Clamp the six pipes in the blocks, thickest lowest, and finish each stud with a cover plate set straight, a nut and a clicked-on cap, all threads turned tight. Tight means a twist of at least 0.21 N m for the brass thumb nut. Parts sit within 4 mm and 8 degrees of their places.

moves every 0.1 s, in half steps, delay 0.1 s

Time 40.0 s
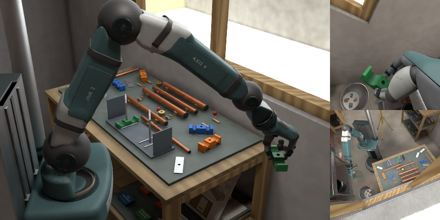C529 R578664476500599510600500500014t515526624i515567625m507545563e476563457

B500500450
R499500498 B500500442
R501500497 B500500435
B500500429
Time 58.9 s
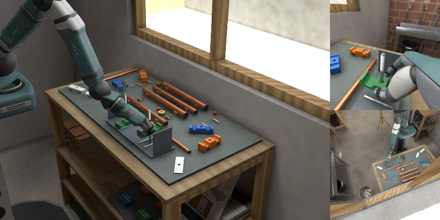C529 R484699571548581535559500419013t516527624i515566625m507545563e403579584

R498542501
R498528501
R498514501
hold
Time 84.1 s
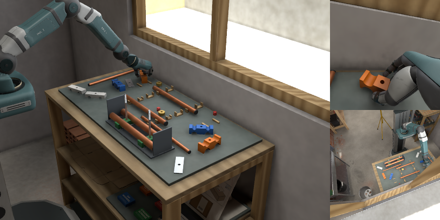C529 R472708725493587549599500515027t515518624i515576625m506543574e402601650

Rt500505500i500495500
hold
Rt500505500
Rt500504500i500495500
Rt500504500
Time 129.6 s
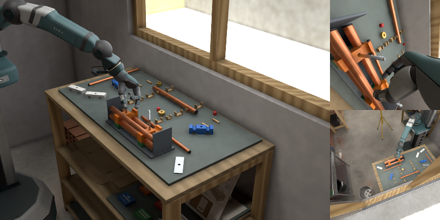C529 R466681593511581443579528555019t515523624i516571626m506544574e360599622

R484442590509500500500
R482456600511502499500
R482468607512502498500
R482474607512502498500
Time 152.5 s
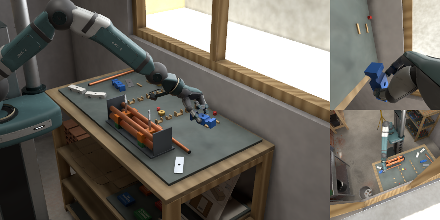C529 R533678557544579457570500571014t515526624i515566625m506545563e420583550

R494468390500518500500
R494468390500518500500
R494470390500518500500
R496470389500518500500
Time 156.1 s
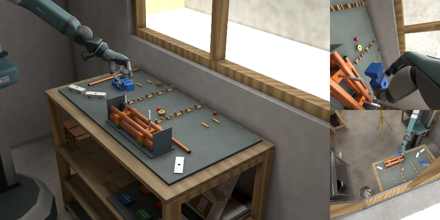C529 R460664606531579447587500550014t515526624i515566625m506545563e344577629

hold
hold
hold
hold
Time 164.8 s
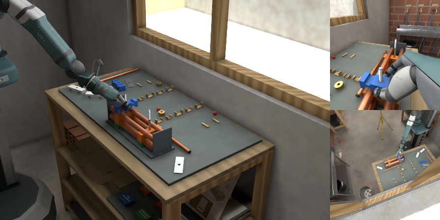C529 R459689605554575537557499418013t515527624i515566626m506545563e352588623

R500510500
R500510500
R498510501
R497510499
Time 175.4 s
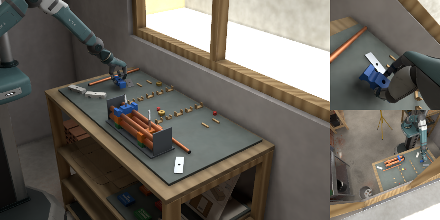C529 R443703697498600503587500550013t515527624i515568625m507544569e368589645

R530454407500518500500m500500497
R534458401500518500500
R535460398498518501500
R535460398498520501500m500500497
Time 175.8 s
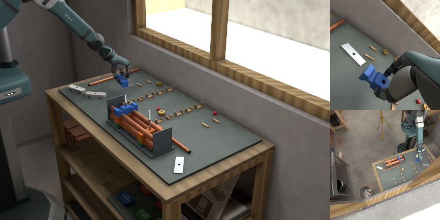C529 R449693678499600503592499538013t515527624i515568625m507544566e366582635

R535458398500520500500
R535458398500520500500
R535460398500518500500
R535458398500518500500
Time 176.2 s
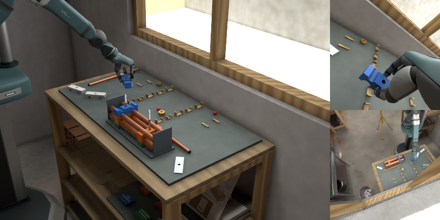C529 R456685657499600504597500525013t515527624i515568625m507544563e365577626

R534460396500518500500
R535458398500520500500
R534458396500520500500
R532460397498518501500
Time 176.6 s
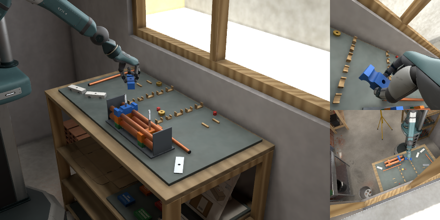C529 R463676636500600504599500510013t515527624i515568625m507544563e364574617

R534462396498518501500
R535468396500518500500
R535472394499518498500
R534478392499518498500
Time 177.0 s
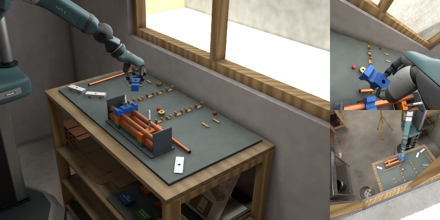C529 R470669615500600504600500497013t515527624i515568625m507544563e364573610

R534484392500518500500
R535492391500518500500
R535498391500518500500
R534504392499516498500
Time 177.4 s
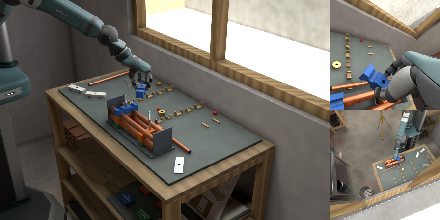C529 R478666593500600504599500484013t515527624i515568625m507544563e368577602

R534510396499516498500
R529512413499512498500
R518510436500508500500
R508504464500504500500
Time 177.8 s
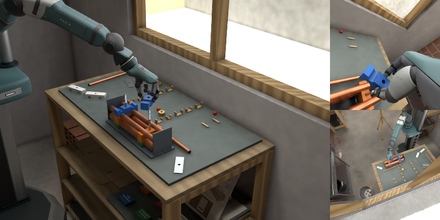C529 R484668574501600503596500474013t515527624i515568625m507544563e374584594

hold
R498500496499500498500
hold
hold
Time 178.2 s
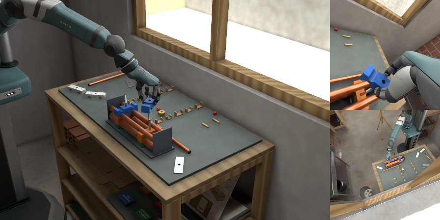C529 R485668571501600503596500472013t515527624i515568625m507544563e375586593

R498512501499500498500
R495524503498498496500
R496532502
R498532501499500498500
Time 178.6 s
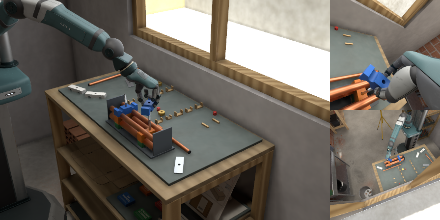C529 R484672571503600502596498473013t515527624i515568625m507544563e375586593

R500532500504504498500
R499528498507510496500
R498516496512520493500
R496506497519526492500
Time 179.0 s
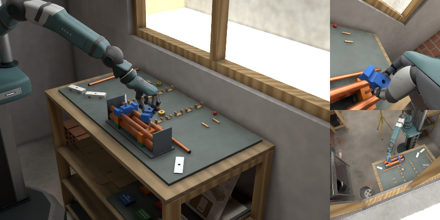C529 R484678571505600506595497468013t515527624i515568625m507544563e376588592

R496500497522530491500
R496500497522530491500
R498500496520530487500
R496500497521528484500
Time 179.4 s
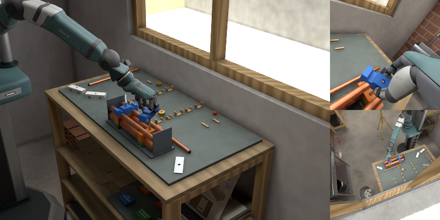C529 R484678571514597519586497448013t515527624i515568625m507544563e375587592

R495500498521528484500
R496500497521528484500
R496502497522526482500
R495502498520526478500
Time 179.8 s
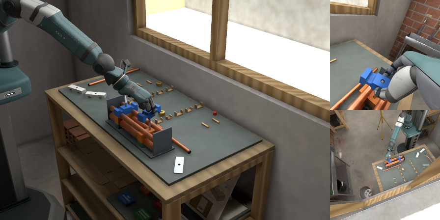C529 R484678571531591529573497431013t515527624i515568625m507544563e374585591

R495502498519524476500
R495504498519522476500
R495504498521520475500
R496504500520520474500
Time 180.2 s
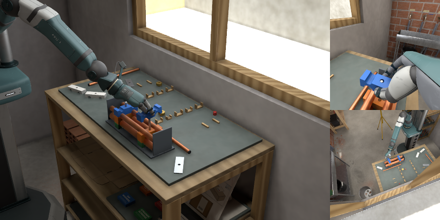C529 R484679571551579535560497420013t515527624i515568625m507544563e372584591

R496504500516514478500
R496504500510510484500
R498502501503502496500
R503498501495496507500
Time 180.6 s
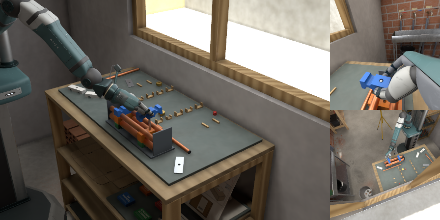C529 R483679571565567537551497414013t515527624i515568625m507544563e373584591

R503496501490490515500
R503496501487488518500
R503496501490490516500
R502496499493492513500
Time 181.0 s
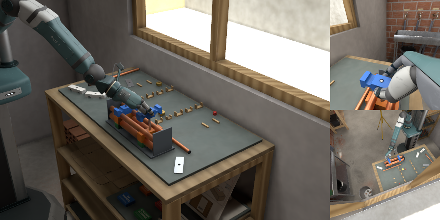C529 R484679571555576535557497418013t515527624i515568625m507544563e372584591

hold
hold
R500500500
hold
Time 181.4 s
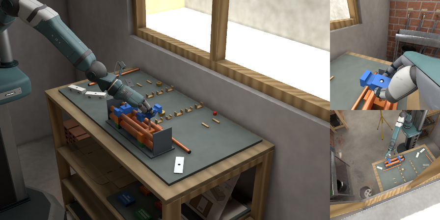C529 R484678571550579535559498420013t515527624i515568625m507544563e372583591

Rt502510498i502489497m500501500
R500502500t502515496i502484495
R500504500502502499500t502516496i502483495
R500504500504502498500
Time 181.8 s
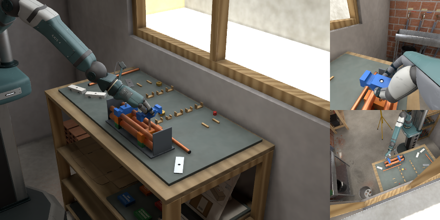C529 R484679571551579535559498420013t516527624i515567625m507545563e372584591

R500506500504502498500t502517496
R500508500
R500510500
R500510500
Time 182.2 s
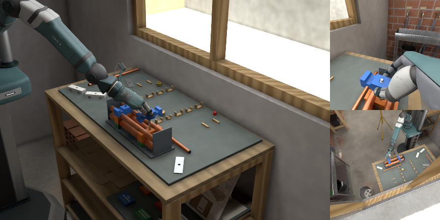C529 R484680571552578536558499419013t516528624i515567625m507545563e373584591

R500510500
R500512500
R500512500
R500512500
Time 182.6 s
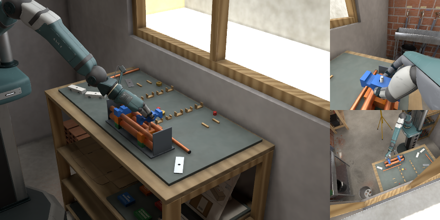C529 R484683571552578536558499419013t516528624i515567625m507545563e374586591

R500510500
R500510500
R500512500
R500512500t501517495
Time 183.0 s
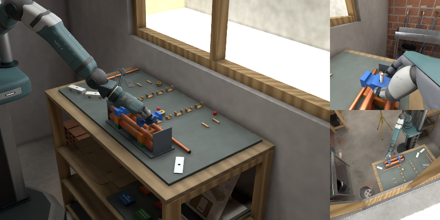C529 R484685571552578536558499419013t516528624i515567625m507545563e375587591

R500512500
R500512500
R500512500
R500510500
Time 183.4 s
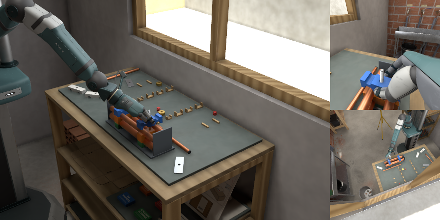C529 R484688571552578536558499419013t516528624i515567625m507545563e376588590

R500510500
R500510500
R500512500
R500512500
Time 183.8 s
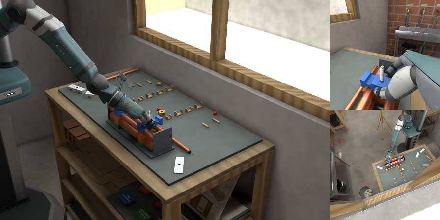C529 R484690571552578536558499419013t516528624i515567625m507545563e377590590

R500512500
R500510500
R500510500
hold
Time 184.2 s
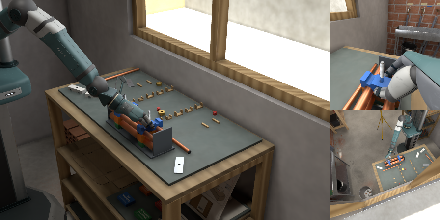C529 R484693571552578536558499419013t516528624i515567625m507545563e378591590

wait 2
Rt500508498i501491498
Rt499500500i500499500
Rt500498500i500502500
R500502500t500496500i500504500
Rt500491500i500508500m500499503
Ri500508500m500500506
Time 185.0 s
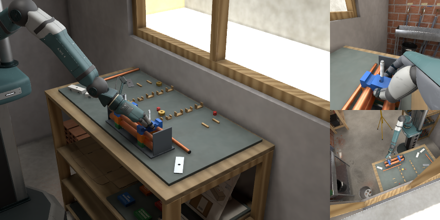C529 R484693571552578536558499419017t515525624i515570625m507545563e379592590

Rt500495500i500503500m500500506
Rm500500506
R496484497m500499505
R490460494498500501500m500499504
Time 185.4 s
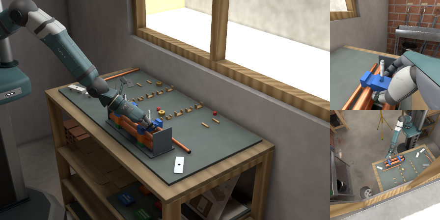C529 R484693571552578536558499419027t515518624i515575625m507544569e379592590

R494442497491492505500m500500503
R504444507482482509500
R515450515475476513500
R517452516475474513500
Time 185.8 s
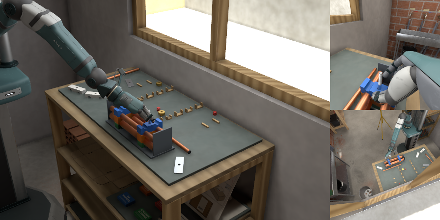C529 R483684571547582533563495422026t515518624i515575625m507544574e374586591

R517454516475472513500
R519458519475472513500
R521466523475472513500
R525474525477472512500
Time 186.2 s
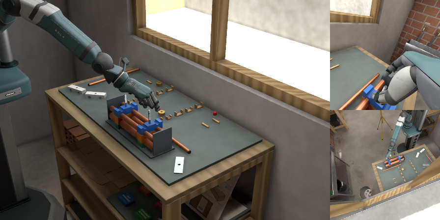C529 R486675574533591525578489438026t515518624i515575625m507544574e373584593

R526482527476470510500
R530490532476470510500
R532494535478470509500
R532498535478470509500
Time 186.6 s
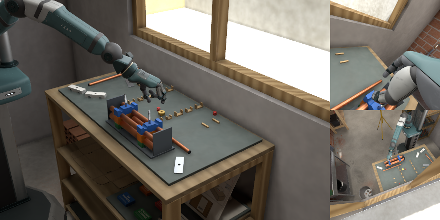C529 R491671579520597514590487458026t515518624i515575625m507544574e375586595

R529502534478470509500
R527508531478470509500
R522514525478470509500
R517522520478470509500
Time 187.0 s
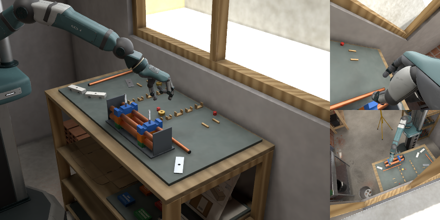C529 R498671585511599502598489481026t515518624i515575625m507544574e381592598

R510532515477470508500
R506540511477470508500
R502546508478470509500
R501548506478470509500
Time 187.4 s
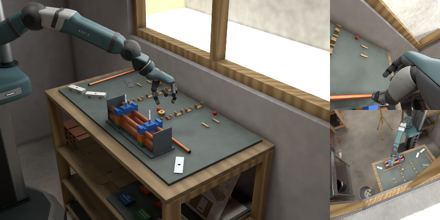C529 R500678588506599487600495505026t515518624i515575625m507544574e385599599

R500548504477470508500
R499548503477470508500
R499548503478468509500
R500548504478468509500
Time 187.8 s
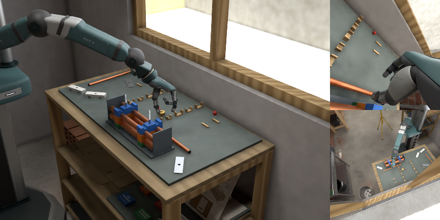C529 R500688588504596472596504527026t515518624i515575625m507544574e388606600

R500548504480468508500
R497550504480468508500
R499544503483472507500
R499534503487478505500
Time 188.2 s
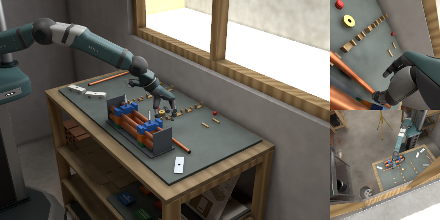C529 R500698588506590458586516548026t515518624i515575625m507544574e391613601

R498520501490486503500
R498508501496494502500
hold
R500500500500500500500
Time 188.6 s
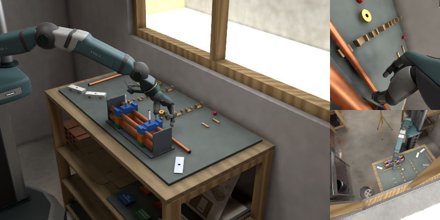C529 R500703588509588452580522556026t515518624i515575625m507544574e392617601

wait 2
Rt500505500i501491501
hold
Rt500505500i500495500
Rt500504500i500497500
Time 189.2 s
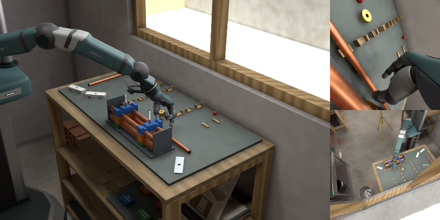C529 R500703588509588452580522556020t515521624i515569626m507544574e392617601

Rt500504500
Rt500504500i500498500
Rt500504499i500495499
Rt500502500i500499500
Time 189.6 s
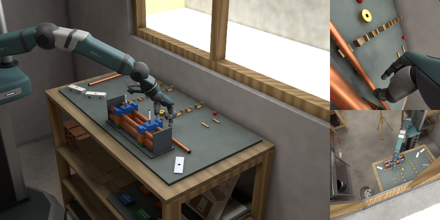C529 R500703588509588452580522556014t515526625i515566626m507544574e392617601

R496508497
R493526495i500502500
R490536494
R494538497
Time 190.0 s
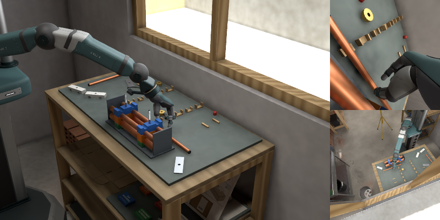C529 R499705588509587452580522556012t516528624i515565626m507544574e393617601

R499526498
R500512500
R500502500
hold
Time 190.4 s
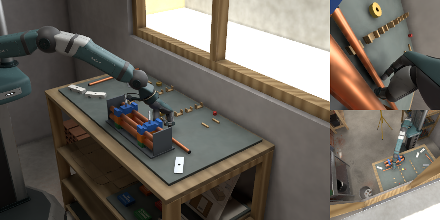C529 R499711588509587452580522556012t515527625i515565625m507544574e393620601

hold
Rt500506500i500496501
hold
Ri500495500
Rt499500500i501492500
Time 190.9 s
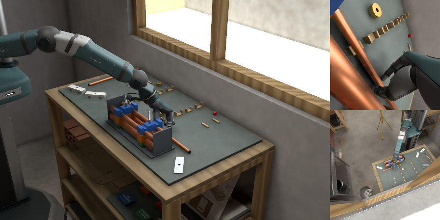C529 R499711588509587452580522556008t516531625i515564626m507544574e393620601

Ri501492499
Ri501493500
Rt501504499i501495498
Rt501509498i501493498m500500499
